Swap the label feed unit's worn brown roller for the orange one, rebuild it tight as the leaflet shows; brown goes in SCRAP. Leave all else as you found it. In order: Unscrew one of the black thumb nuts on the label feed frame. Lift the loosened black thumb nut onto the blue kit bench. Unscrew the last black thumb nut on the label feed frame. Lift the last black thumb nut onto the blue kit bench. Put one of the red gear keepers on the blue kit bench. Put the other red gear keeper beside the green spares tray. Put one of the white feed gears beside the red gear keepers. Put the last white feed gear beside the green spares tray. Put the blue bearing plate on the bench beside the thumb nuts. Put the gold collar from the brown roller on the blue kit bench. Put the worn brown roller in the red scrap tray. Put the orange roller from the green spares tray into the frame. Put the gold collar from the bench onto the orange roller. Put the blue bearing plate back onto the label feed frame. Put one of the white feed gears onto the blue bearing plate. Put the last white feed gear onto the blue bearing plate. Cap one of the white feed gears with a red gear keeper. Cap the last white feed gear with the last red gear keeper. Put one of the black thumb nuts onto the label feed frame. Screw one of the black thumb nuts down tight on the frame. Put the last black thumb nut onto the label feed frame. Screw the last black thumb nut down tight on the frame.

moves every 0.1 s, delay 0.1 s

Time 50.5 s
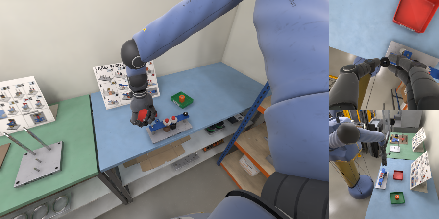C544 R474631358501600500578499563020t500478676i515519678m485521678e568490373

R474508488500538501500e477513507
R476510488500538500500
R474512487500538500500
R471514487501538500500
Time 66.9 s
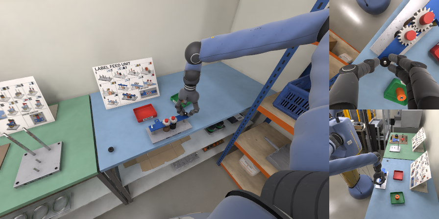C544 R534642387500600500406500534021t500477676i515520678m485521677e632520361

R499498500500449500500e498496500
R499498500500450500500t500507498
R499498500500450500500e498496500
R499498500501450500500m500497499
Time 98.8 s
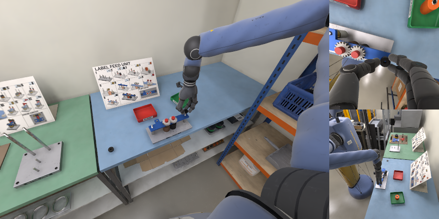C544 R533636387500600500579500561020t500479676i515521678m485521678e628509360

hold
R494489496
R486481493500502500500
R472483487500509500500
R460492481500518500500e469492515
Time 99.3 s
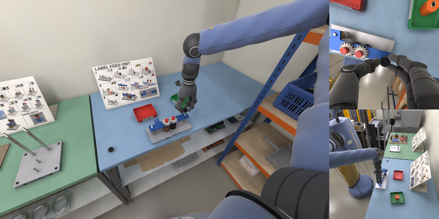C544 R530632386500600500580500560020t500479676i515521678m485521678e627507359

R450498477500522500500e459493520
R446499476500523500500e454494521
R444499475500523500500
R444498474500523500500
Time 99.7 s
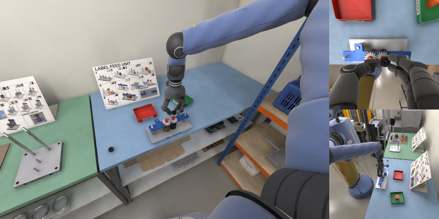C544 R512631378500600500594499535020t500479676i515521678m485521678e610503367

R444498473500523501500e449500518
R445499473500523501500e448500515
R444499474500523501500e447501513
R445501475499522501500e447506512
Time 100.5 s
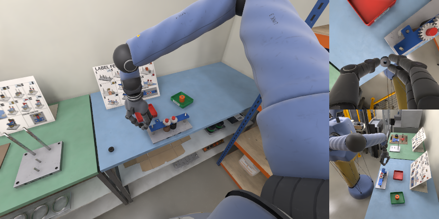C544 R468636357501600500596499472020t500479676i515521678m485521678e563505380

R491550494500504501500
R498543498e493534509
R501531499e496523505
R501521498e497516503
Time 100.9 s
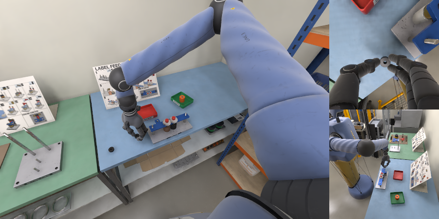C544 R462656355501600500594499465019t500479676i515520678m485520677e553520384

R499510499
hold
hold
Rt500504499i500496499m500499500
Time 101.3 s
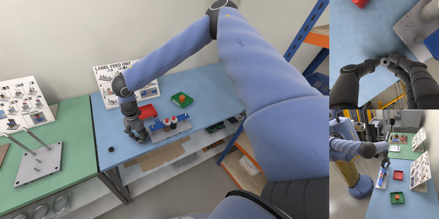C544 R462662355500600500594500465019t500479676i515521678m485519677e551524385

R500499499
hold
Ri500495498
R500500499
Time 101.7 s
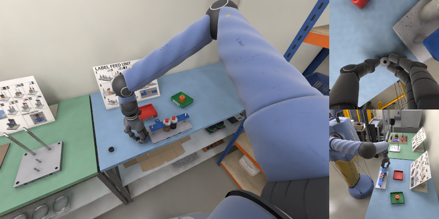C544 R463662355500600500594500465020t500478676i515521678m485519677e552524385

hold
hold
R500499499t500504499i500496499m500499500
Rt500501500i500499500
R500498499t500499500i500501500m500501500
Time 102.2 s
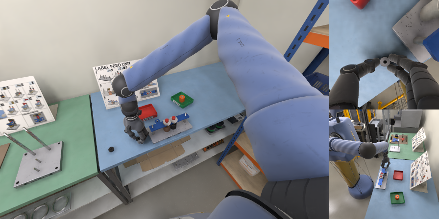C544 R463662355500600500594500465020t500478677i515521678m485519677e552524385

R499496499t500498500i500502500m500502500
R499490499t500497500i500503500m500504500
R499483499t500496500i500504500m500505500
R499486499t500492500i500507500m500508501
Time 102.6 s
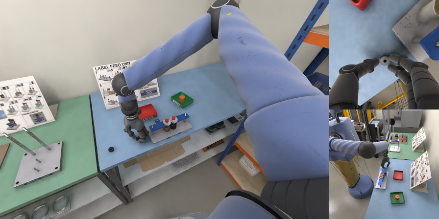C544 R463659355500600500594500465025t500475677i515524678m485521677e552523384

Rm500508501
R500499499
hold
R500497499t500505500i500496500m500497500
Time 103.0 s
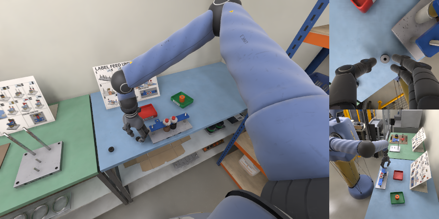C544 R463657355500600500594500465039t500468677i515530678m485529678e553521384

R500487498t500504499i500498500m500498500
R500475499t500503500i500497500m500497500
R503462500500502500500t500502499e513475493
R508454502500504500500t500505499i500497499m500497499e521470491
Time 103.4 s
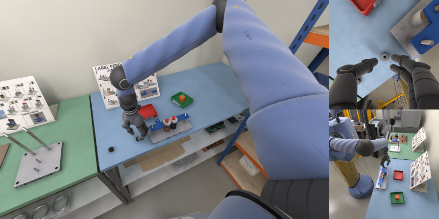C544 R463651355500600500594500465033t500472676i515527678m485527678e554518383

R519452507500508500500t500501500i500499500m500499500e532471489
R531458512500513499500t500503499i500497499m500498499
R542472517500521499500t500498501i500500501m500500501
R548487519499528500500
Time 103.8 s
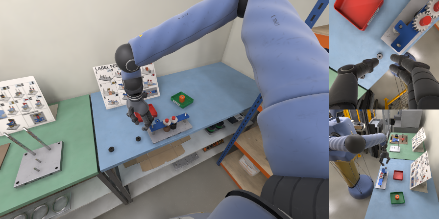C544 R473632359500600501587501451028t500475676i515525677m485525677e568505379

R552497521499530500500e560506490
R551499521500528499500e556507489
R545498517500524499500e548507488
R537499513500520499500
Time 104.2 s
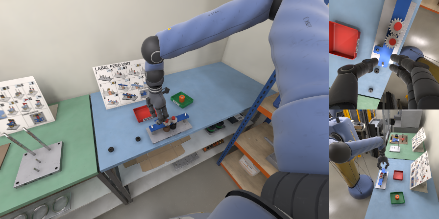C544 R494631368499600500560500420030t500473677i515526678m485526678e592507375

R527500510501514499500
R518502507501509499500
R508501503500504499500
hold
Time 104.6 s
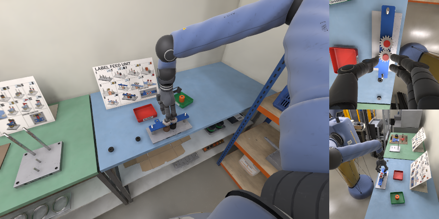C544 R504632373499600500544501410030t500473677i515526678m485526678e605509372

hold
hold
R500499498
hold
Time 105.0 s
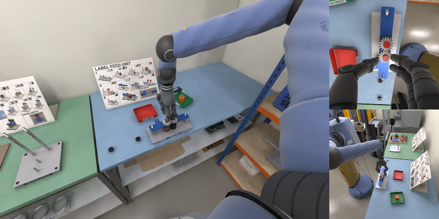C544 R505632373500600500544500410030t500473677i515526678m485526678e606509372

hold
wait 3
R498498499
hold
hold
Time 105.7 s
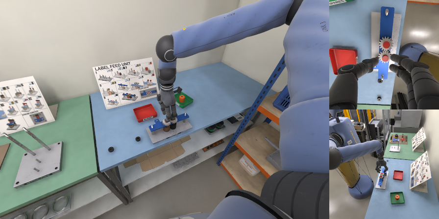C544 R504632373500600500544500410030t500473677i515526678m485526678e605509372

hold
R500507498
R499514498
R499516498
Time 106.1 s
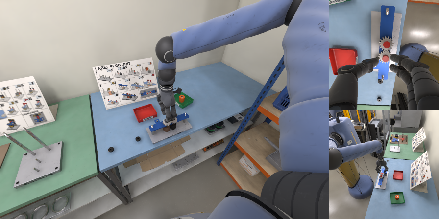C544 R504634373500600500544500410030t500473677i515526678m485526678e605510372

R499512498
R499506498
R499501498
hold
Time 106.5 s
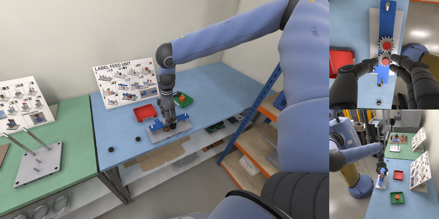C544 R504638373500600500544500410030t500473677i515526678m485526678e604514373

hold
Rt500509500i500491500m500491500
R499500499t500502499i500498499m500498499
Rt500507498i500494498m500494498
Rt500505500i500494500m500494500
Rt500503501i500496501m500496501
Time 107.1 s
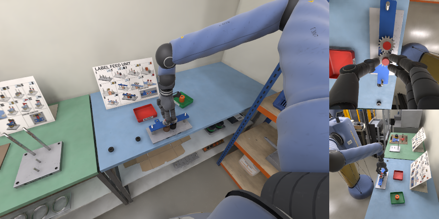C544 R504639373500600500544500410021t500478676i515521678m485521677e604514374

Rt500503501i500497501m500497501
Rt500501500
Rt500506498i500495498m500496498
Rt500510496i500491497m500492497
Rt500506497i500494497m500495498
Rt500507497i500493497m500495498
hold
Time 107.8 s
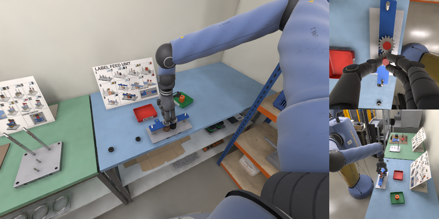C544 R504639373500600500544500410009t500484676i515516677m485515677e604514374

R500499499t500508497i500492498m500494498
hold
Ri500493498
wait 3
R499498499
R499496499t500509497i500492497m500494498
R499495499t500508497i500493497
R499494498t500509497i500492497e502496498
R499493498t500510496i500491497m500492497
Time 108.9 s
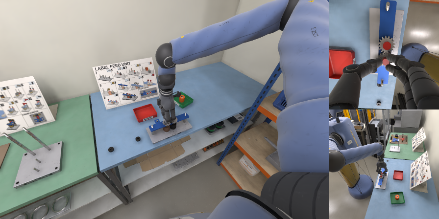C544 R504638373500600500544500410009t500484676i515516678m485515677e604514373

R499493498t500512495i500490496m500491497
R500495498t500508496m500494498
R500497499t500503499i500494498
R499497500t500502499i500494498m500498499
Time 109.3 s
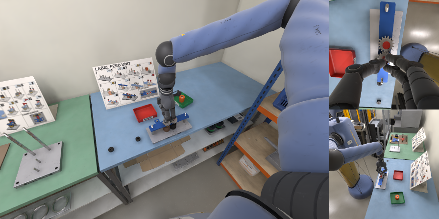C544 R504637373500600500544500410000t500493673i515512677m485508675e604512373

Rt500503499i500493498m500497499
hold
Rt500502500i500494498
Rt500501500i500495498m500498500
Rt500496501i500499499m500503500
R499499499t500487503i500507500m500511502
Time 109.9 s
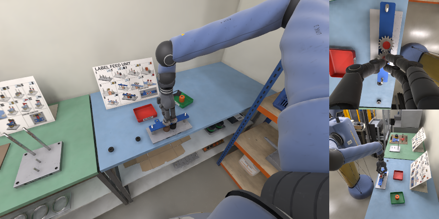C544 R504636373500600500544500410000t500493673i515512677m485508676e604512373

Rt500481504i500513501m500516502
Rt500484503i500513501m500515502
R500502499m500509501
R500506499
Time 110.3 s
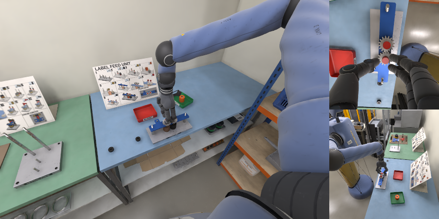C544 R504637373500600500544500410026t500475677i515524678m485523678e604512373

R499505498i500501500
R499502498
hold
hold
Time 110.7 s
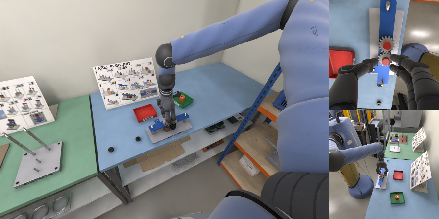C544 R504639373500600500544500410030t500473677i515526678m485525678e604513373

Rt500505500i500496500m500495500
Rt500506500i500495500
Rt500506500i500495500m500495500
Rt500506500i500495500m500495500
Rt500506500i500495500m500495500
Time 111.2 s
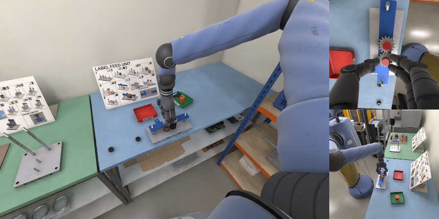C544 R504639373500600500544500410021t500478677i515522678m485521678e604513373

Rt500506500i500495500m500495500
Rt500505500i500495500m500494500
Rt500502499i500499500m500499500
Rt500508496i500494497m500495497
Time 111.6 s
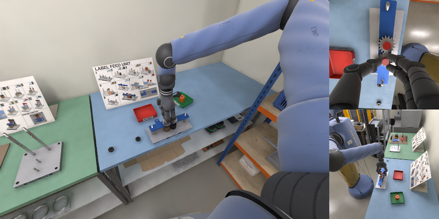C544 R504639373500600500544500410011t500483678i515517679m485516679e604513373

Rt500515492i500489495m500490495
Rt500520491i500485494m500486494
R499499498t500519491
R500499498
hold
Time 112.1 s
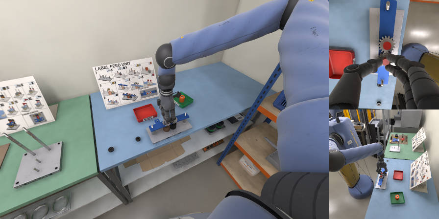C544 R504639373500600500544500410007t500485676i515516677m485513677e604514373

R500500498
Rm500489496
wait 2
R500498498
R500496498
R500495498
R500494498
R500493498
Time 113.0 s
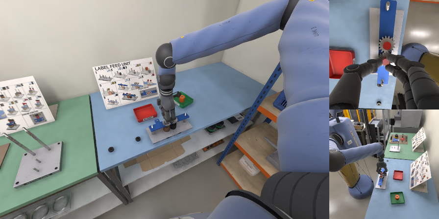C544 R504638372500600500544500410007t500485676i515516678m485514677e604513373

R499494499t500516493i500488495m500490496
R499496499t500512495i500490496m500493497
R499497499
hold
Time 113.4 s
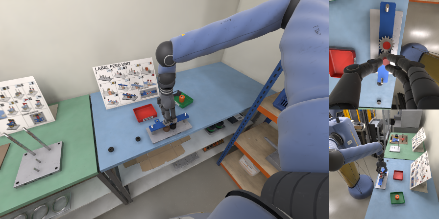C544 R504637373500600500544500410007t500486676i515516678m485514677e605513373

R499498499m500492497
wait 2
R499489503t500509497i500492497m500494498
R500481509t500503499i500497499m500498499
R500483524t500500499i500501500m500501500e504492496
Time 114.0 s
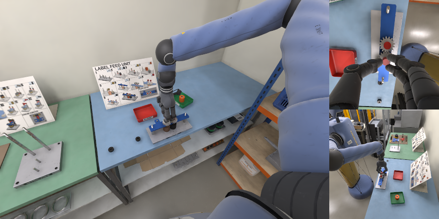C544 R504634374500600500544500410008t500485676i515516678m485514678e605512373

R501492538t500501500i500499500m500500499e500498499
R502504548i500499500m500499500e496506503
R502514550t500501500e495512506
R502522549e492516508
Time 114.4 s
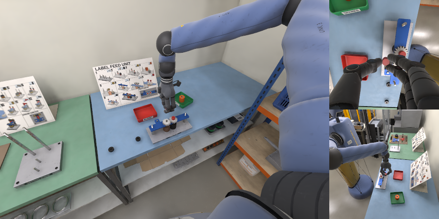C544 R505633391500600499544499410011t500484677i515518678m485516678e605510372

R502527546t500502499e489520510
R501535537i500498499e489524511
R501541527m500498499e489526511
R501542514t500503499e492526509
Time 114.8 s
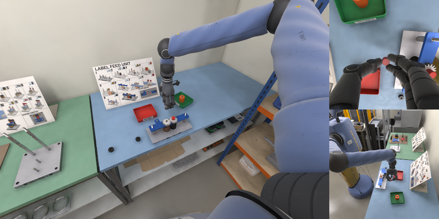C544 R505646408500600499544498410010t500484677i515518678m485516678e600517376

R500537506i500497499
R500528501t500503498m500498499
R500518499
R499508498t500504498
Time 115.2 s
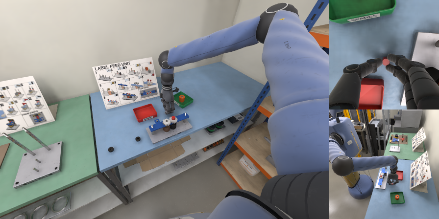C544 R506660412500600499544499410010t500484676i515518678m485515678e597526379

R499502498
Ri500497499m500498500
hold
Rt500499499i500502499m500503500
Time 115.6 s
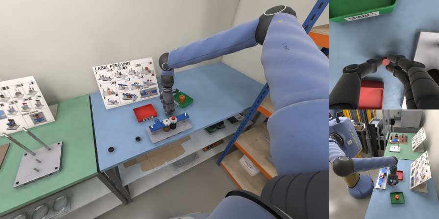C544 R506662412500600500544500410010t500484676i515517678m485515678e597527379

Rt500491500i500509500m500510500
R499498499t500489500i500510500m500512500
R499497499t500490500i500509500m500510500
R499494499t500495501i500503500m500504500
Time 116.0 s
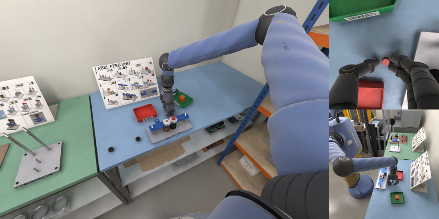C544 R506662411500600500544500410026t500476676i515525678m485524678e597528379

R500486498
R500475498t500500501i500499501
R501462494m500499500e505481494
R502453487i500499500e508475491
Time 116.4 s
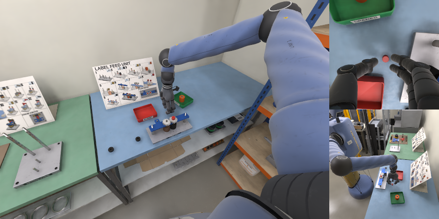C544 R506655411500600500544500410032t500473677i515527678m485526678e599525378

R504450476e514475488
R507454464e519478486
R510463455e523482485
R511473449e523487486
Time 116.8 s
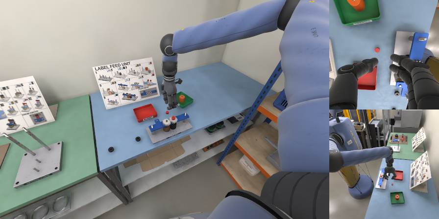C544 R508636400500600501544501410030t500473677i515526678m485526678e605514373

R511485450
R509494456
R507500467
R504502477
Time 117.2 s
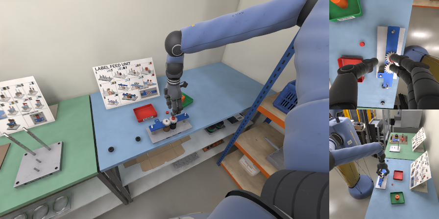C544 R513630382500600501544501410030t500473677i515526678m485526678e614510368

R502502487
hold
hold
hold
